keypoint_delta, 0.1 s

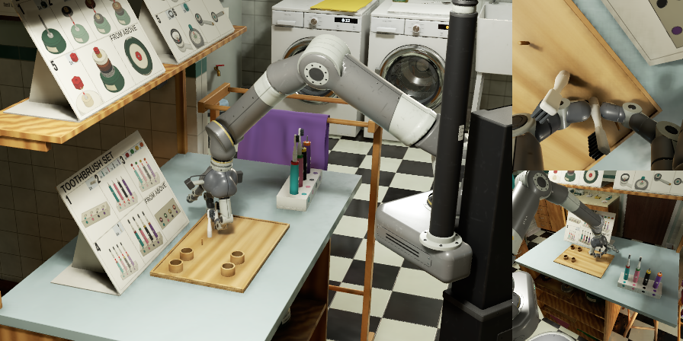R -109 989 2020, -10 99 10, -42 -14 90, 9, tips 0 -20 158, 30 121 161, 0 12 159, -30 124 157. Camera 1867, 0 38 92, 100 0 0

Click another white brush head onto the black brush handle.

R500498500496499508503502492t500509496i500493505m500491495r500493506
